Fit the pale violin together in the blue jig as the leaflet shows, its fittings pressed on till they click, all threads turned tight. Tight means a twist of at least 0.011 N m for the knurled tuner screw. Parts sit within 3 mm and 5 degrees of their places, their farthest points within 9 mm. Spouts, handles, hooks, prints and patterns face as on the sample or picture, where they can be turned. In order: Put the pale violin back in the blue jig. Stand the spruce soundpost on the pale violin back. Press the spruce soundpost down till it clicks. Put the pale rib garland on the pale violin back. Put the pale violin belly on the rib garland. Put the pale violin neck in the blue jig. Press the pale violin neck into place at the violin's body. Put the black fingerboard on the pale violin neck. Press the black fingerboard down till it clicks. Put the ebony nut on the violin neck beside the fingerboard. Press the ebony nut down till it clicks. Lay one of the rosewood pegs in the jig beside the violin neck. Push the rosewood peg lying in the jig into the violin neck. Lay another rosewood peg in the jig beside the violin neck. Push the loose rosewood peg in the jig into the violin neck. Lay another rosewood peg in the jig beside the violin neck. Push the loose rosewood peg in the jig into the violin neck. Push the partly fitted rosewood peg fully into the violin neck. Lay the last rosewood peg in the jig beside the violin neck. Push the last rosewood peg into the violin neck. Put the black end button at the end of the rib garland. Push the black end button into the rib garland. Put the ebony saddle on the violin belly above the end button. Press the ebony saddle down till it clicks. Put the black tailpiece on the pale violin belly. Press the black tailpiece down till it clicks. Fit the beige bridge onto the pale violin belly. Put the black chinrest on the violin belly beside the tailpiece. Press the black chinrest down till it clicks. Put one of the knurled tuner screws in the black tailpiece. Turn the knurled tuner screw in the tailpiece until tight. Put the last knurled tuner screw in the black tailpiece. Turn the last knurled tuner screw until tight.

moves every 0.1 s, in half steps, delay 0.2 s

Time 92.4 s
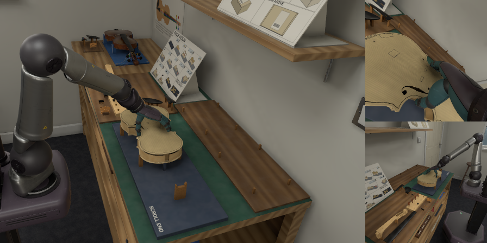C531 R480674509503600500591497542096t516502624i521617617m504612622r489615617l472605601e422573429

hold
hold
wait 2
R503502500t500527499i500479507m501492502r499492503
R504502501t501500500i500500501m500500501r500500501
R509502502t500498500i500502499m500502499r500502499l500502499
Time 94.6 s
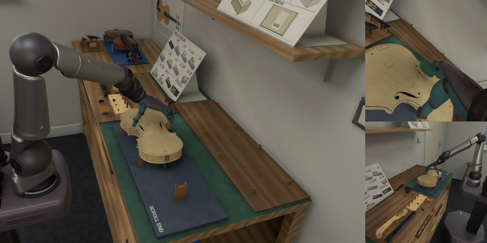C531 R482663509503600500591497541096t515477616i521617617m504617619r488618615l472613596e417572427

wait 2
Rt500501501i501498501r500498500
Rt502504503i502495504m501497502r499480503l500493504
Rt503507505i502492506m502493505r500441492l503461511
Rt502509505i502491505m502491506r502429463l506433491
Rt498508503m501492504r503452453l506438461
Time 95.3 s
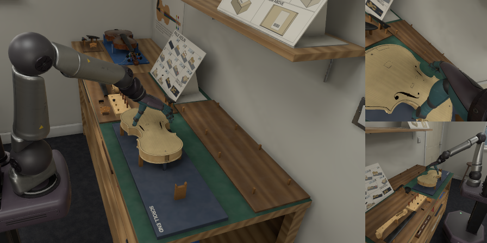C531 R482662510503600500591497541096t517480620i523613621m505614621r487589618l473599605e417572427

Rr502483466l504470455
hold
Rr500499496l500501491
B500501500
Rr500500498l500500498 B500506500
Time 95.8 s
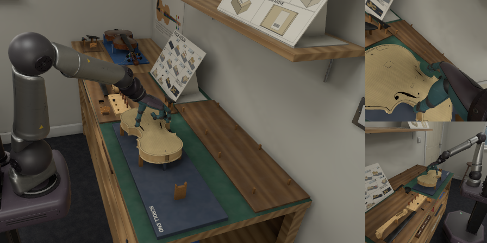C531 R482662510503600500591498541096t515488623i524606624m506606625r490540571l479539561e417572427

Rr500500498 B499516500
Rr500500498 B499528500
Rr500500498 B498539500
B498548499
B497555499
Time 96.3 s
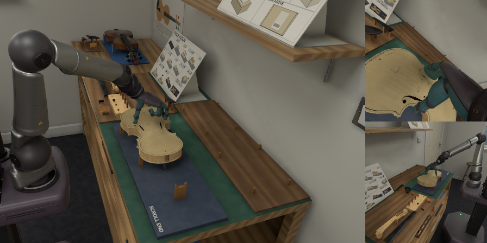C531 R478662519502600501591498542096t515488623i524606624m506606625r490540567l478539559e412572437

B497561499
B497564500
B497565500
B497565499
B498562499
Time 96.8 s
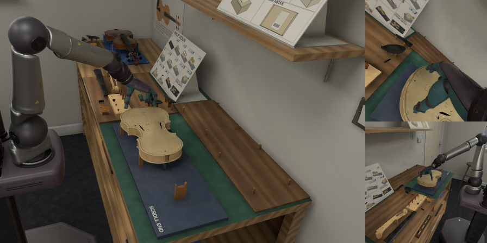C531 R463662549503600500591498541096t515488623i524606624m506606625r490540567l478539559e398572467

B498557500
B498550500
B498542499
B498532499
B499522500
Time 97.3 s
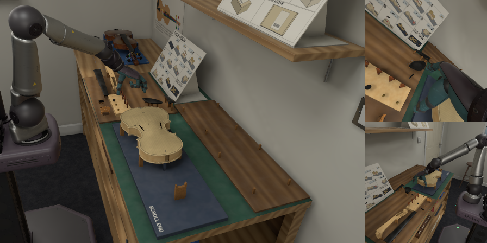C531 R451662576503600500591497541096t515488623i524606624m506606625r490540567l478539559e385572494

B500511500
hold
hold
hold
hold
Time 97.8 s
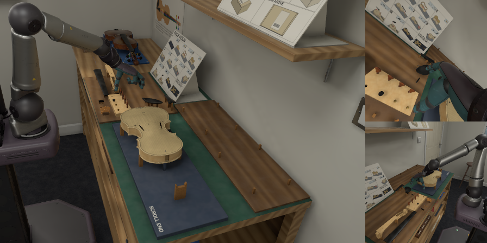C531 R448662581503600500591498541096t515488623i524606624m506606625r490540567l478539559e383572499

hold
hold
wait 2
R498500499
Re509488505
Re515476507
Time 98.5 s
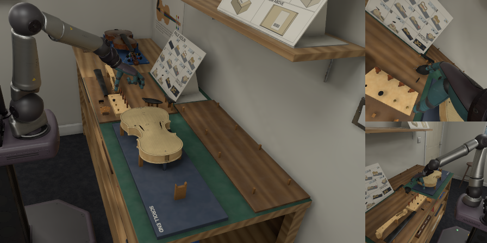C531 R448662581503600500591497541096t515488623i524606624m506606625r490540567l478539559e383572499

R500500497e522466510
Re527462511
Re531460512
Re531460512
Re531462512
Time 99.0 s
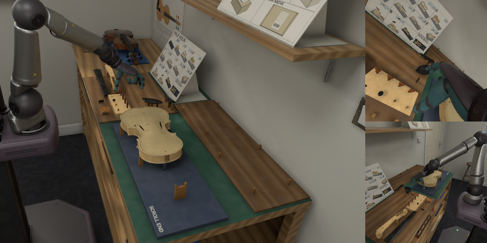C531 R448663581503600500591498541096t515488623i524606624m506606625r490540567l478539559e387566501

R498498499e527466511
Re521474509
hold
hold
hold
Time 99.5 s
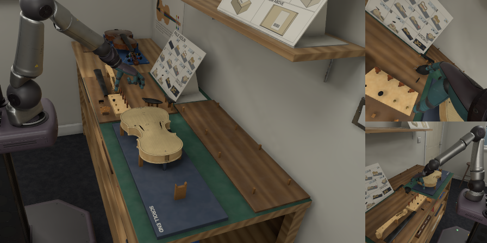C531 R448663582503600500591498541096t515488623i524606624m506606625r490540567l478539559e392559503

hold
R493488505t500504501i500497501m500497500
R490478515t500518502i500483502m500487501
R481464533502502501500m500487500
R472456554t500514500i500488500m501488500
R460454578503502503500t500512500i500490500m501488500e520502523
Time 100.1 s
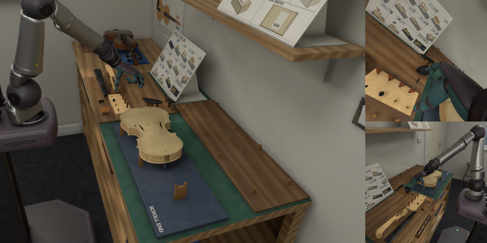C531 R448661583503600500591498541082t515499624i524595626m506598626r490540567l478539559e391559503

R449460598503504503500t500507500i500489500m500488500e537508537
R443474613505504504500t500508500i500490500m500488500e554516554
R439486620506504502500i500496500m500495500e560524572
R437494624506504502500i500497500m500496500e562530583
R435496625506504502500t500503500i500497500r500500499e556536594
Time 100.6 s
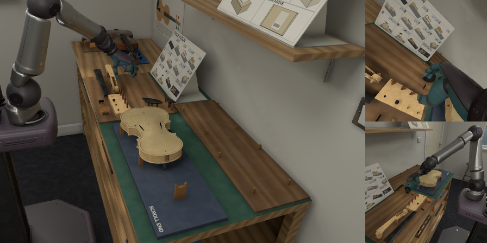C531 R439654601501600502592498539049t515515624i524578626m506579625r490540567l478539559e398561511

R435498625505504504500t501515498i499490499m500491498r500500497l501501498e548540600
R437500624505504504500t501506499i500496499m500496499r500500499l501500500e538542605
R437506624506504502500t500496500i500503500m500501500e529546611
R436514621506504502500e521552614
R440534616506504502500m500503501l500500501e515558615
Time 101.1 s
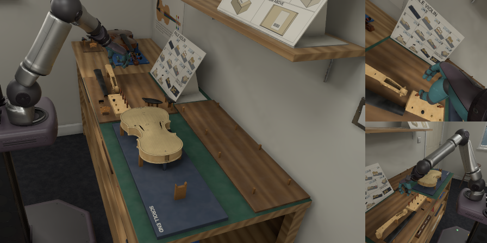C531 R427653626499600505593499536032t516525623i523571625m506572624r490540565l479539559e408569531

R445552607506504502500e509562613
R455566587
R463572568504502501500
R474562546
R482548529502502501500
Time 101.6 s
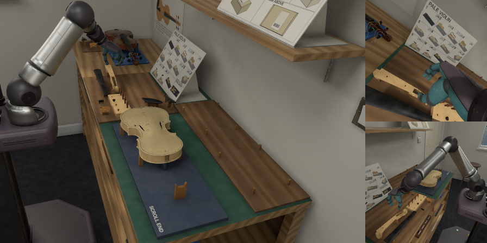C531 R416662648497600509594500534044t515517624i523576625m506576625r490540566l479539560e410580552

R492528514
hold
hold
hold
hold
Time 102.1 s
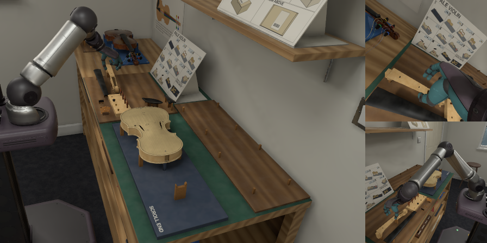C531 R414670654497600509595500533044t515517624i523576625m506576625r490540566l479539560e410584557

hold
hold
hold
hold
R499496494
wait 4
R498508499
R498518499503498500500
R497530500
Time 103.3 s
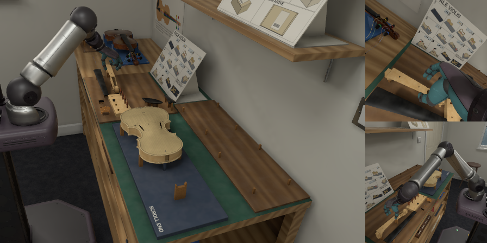C531 R414670653497600509595500533044t515517624i523576625m506576625r490540566l479539560e410584557

R497536500
R497534500e509520515
R497528500
R498516499
hold
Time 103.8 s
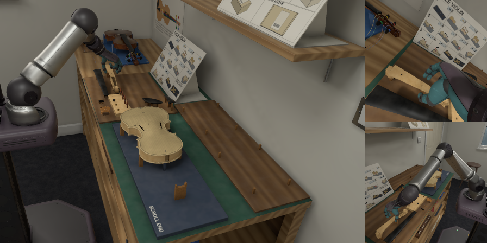C531 R413676654497599510594500534044t515517624i523576625m506576625r490540566l479539560e411586559

hold
hold
Rt500505500i500495500m500495500
hold
Ri500495500m500495500
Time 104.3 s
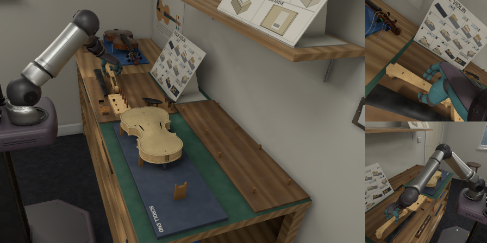C531 R413678654497599510594500534044t515517624i523576625m506576625r490540566l479539560e411587560

Rt500504500i500495500m500495500
Ri500495500m500495500
Rt500503500i500495500m500495500
Rt500503500i500495500m500495500
Rt500504500i500495500m500495500
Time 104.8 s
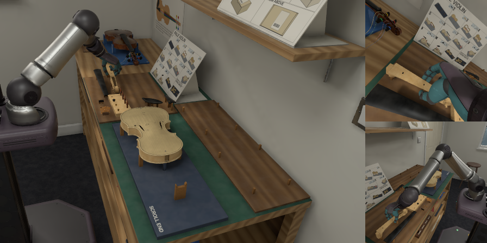C531 R413678654497599510594500534027t515524624i523567626m506567625r490540566l479539560e411587560

Rt500504500i500494500m500495500
Rt500501500i500499500m500499500
Rt501509498i500496498m500496498r500501499l500500499
Rt501517495i499493497m499493496r500500497l500500497
Rt502522493i498490496m499490495l501500497
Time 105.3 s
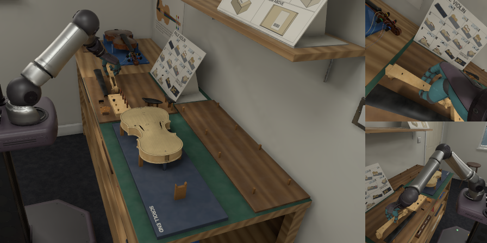C531 R413678654497599510594500534023t515525624i524563626m507563626r490540565l479539559e411587560

Rr500500497
Rt502521494i498489497m500490496r500500497l501501497
Ri499489497
Rr500500497l500500498
Rr500501497l500500498
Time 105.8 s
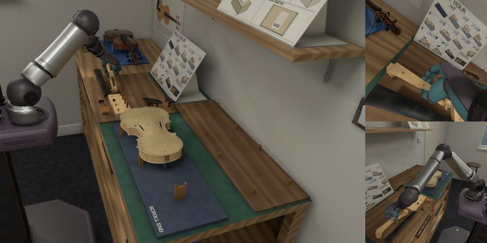C531 R413678654497599510594500534020t515527624i523562625m507563625r490540561l479540555e411587560

hold
R500496497
R500484497r500501498l500501498
R500470497
R503444490
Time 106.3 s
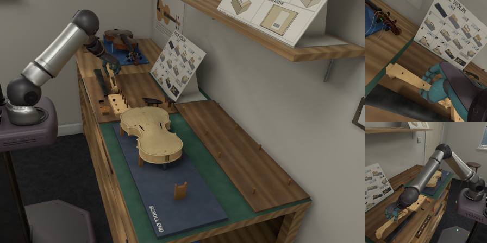C531 R413677654497599510594500534020t515527624i524562625m507563625r490541558l479540552e411587560

R508422478r499501499l500501499
R518400458e496450438
R526390439e497442418
R535392418
R542402403
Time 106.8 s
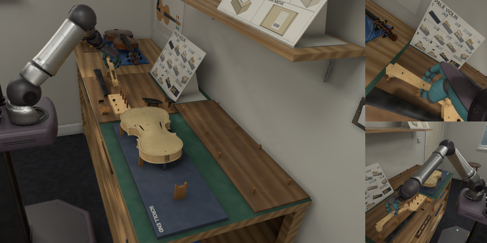C531 R416662649497599511594499533020t515527624i524562625m507563625r490542556l478542551e410579550

R549426388
R555452377e474444379
R560474368e468452380
R561488364e460456383
R561494364e447460391
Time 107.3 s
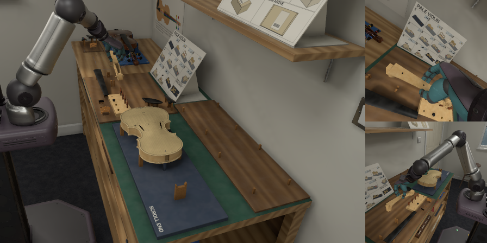C531 R426648627497599511594499534020t515527624i524562625m507563625r490542556l478542551e406566527

R561498364e435464399
R562500362e426468407
R562500362e421472416
R562500362e422478425
R562498362e431486429
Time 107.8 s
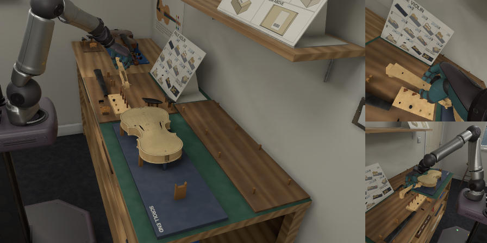C531 R438648601497599511594500534020t515527624i524562625m507563625r490542556l478542551e393559506

R563498361e446496426
R563498361e468508415
R563498361e485520403
R563498361e498530393
R563498361e503538387
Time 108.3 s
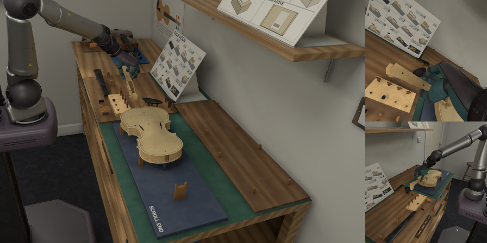C531 R451648574497599510594500534020t515527624i524562625m507563625r490542556l478542551e383558490

R563498361e503546387
R562498362497502500500e502552389
R562498362e501558393
R561498364e499562399
R563500364e497564405
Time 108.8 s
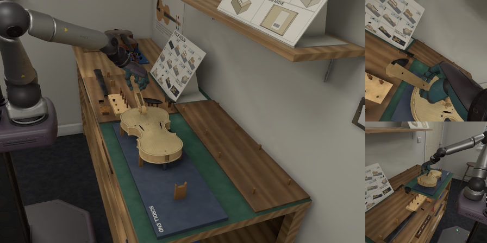C531 R463648547496599510594500533020t515527624i524562625m507563625r490542556l478542551e384567468

R562500365
R562500365
R561500364
R561500364e500570430
R561500364
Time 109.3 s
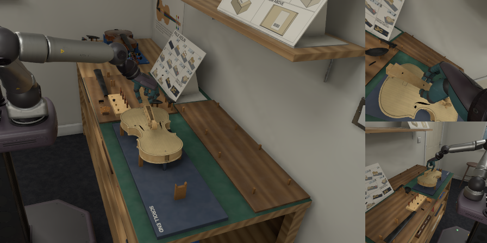C531 R476648520496599510594500533020t515527624i524562625m507563625r490542556l478542551e383580450

R562500365
R561500367
R561500367e515566458
R561500367
R561500367
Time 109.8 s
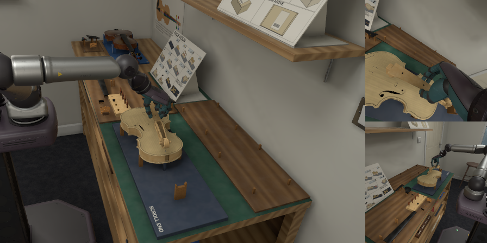C531 R489648493496599510594500533020t515527624i524562625m507563625r490542556l478542551e385594440

R561500367
R561502367e537556483
R560510368e543560485
R557522374
R548540390
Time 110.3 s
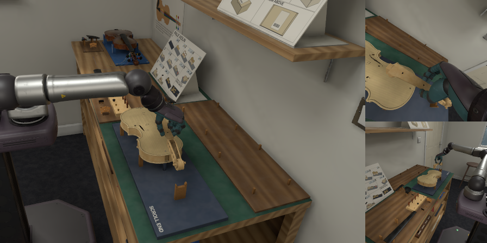C531 R501648466496599510594500533020t515527624i524562625m507563625r490542556l478542551e391605435

R539554410
R527554437
R518544458
R509528479
hold
